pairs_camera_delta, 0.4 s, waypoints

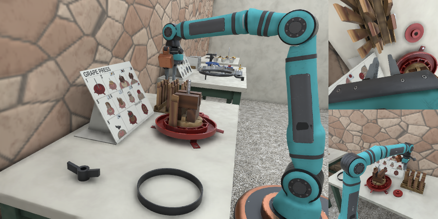R 31 -166 1269, -6 95 29, 93 16 -33, 27. Base. Camera 418, 5 -95 -30

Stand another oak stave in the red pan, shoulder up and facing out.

position x=-1 y=-2 z=+18 rotation rx=+0.6 ry=-3.2 rz=-1.4 | base forward=+0 left=+0 turn_left=+0.0
